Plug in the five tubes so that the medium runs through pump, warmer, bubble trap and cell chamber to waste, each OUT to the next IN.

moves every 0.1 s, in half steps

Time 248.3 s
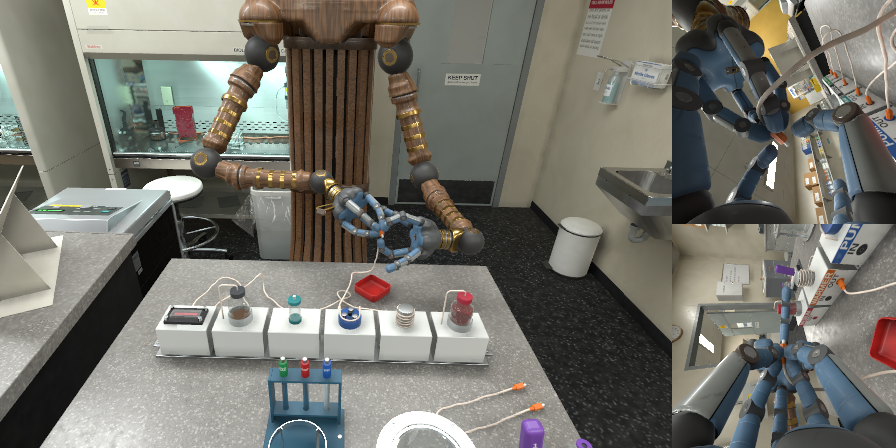C528 R535645516562522425544570556006t500487680i513500680m501513680r487499680e390622589 L536647509401490492488597520035t500527662i638500664m500473663r363500665e589641617

Li507500494r492500493
Li503500497
L500498502
L520500505r498500499
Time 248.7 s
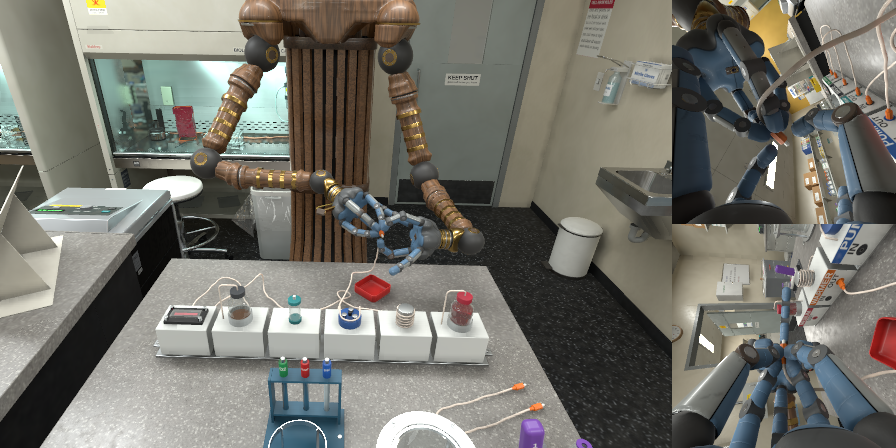C528 R535645516562522425544570556006t500487680i513500680m501513680r487499680e389622589 L536647508401490492488597520035t500527663i642500661m500473663r355500658e589641617

L549504507i503500497e528490496
L575504509504498498500e540486496
R500500502 L591502510508498494500i503500497
R506508496498502506500e514504497 L587496511515496487500i503500497
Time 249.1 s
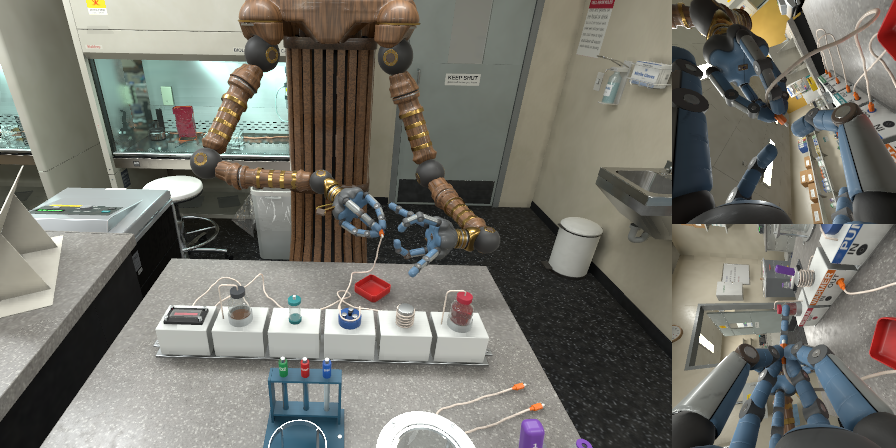C528 R535645516562522425544570556006t500487680i513500680m501513680r487499680e390622589 L548648510401491490489597522035t500527663i641500662m500473663r354500657e595639617

R511520489495502512500e525506486 L573490509525494482500i503500497
R517530485493504518500e536500474 L563484508529492480500i506500495
R519534479492506527500e546494463 L555482509529490480500
R521536479490506531500t500510494m499483491 L549482507529488482500i508500493
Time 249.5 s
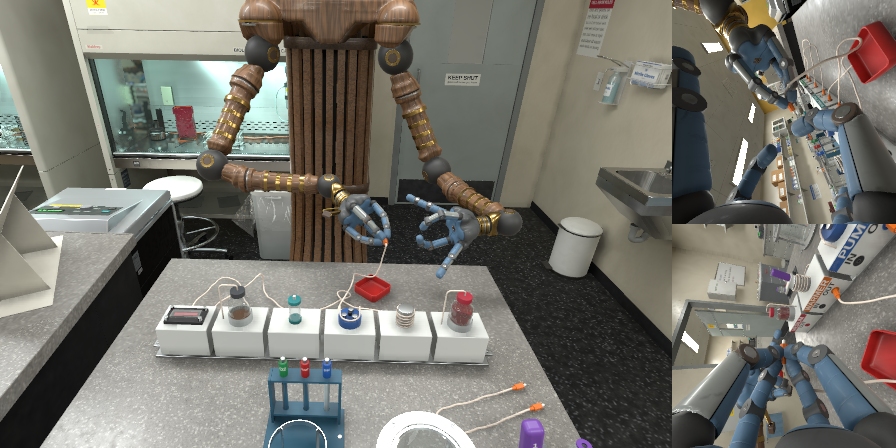C528 R539652512556526422535579551006t500487680i513500680m501513680r487499680e397622584 L566646511402509483501590543035t500527663i643500661m500473663r354500657e601637622

R519536479490506533500t500511493i483500490m499482489r518501489 L545480507529488482500i503500497
R519534481492504535500t500512493i482500489m499480488r520501488 L541476507527486482500
R519532483494504536500t500510495i485500492m499483491r516501491 L537474508527486482500
R517530485494504536500 L534474506527484482500
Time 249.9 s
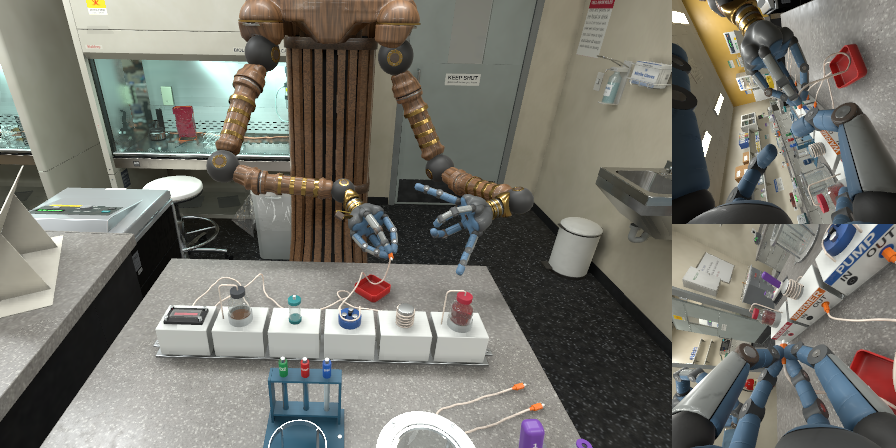C528 R543660507547533418517587545005t500488679i512500680m501513680r487499680e409619575 L575643512406524477506580560035t500527663i645500658m500473663r354500657e606636626

R517528485494504534500t500510494i485500491m499483490r517501490 L534474506527482482500e531488512
R517526485494502534500t500510494m499483490r517501491 L534476506527482484500
R515526483496502536500 L534476506525480484500
R515526483498502536500 L532474506523480485500
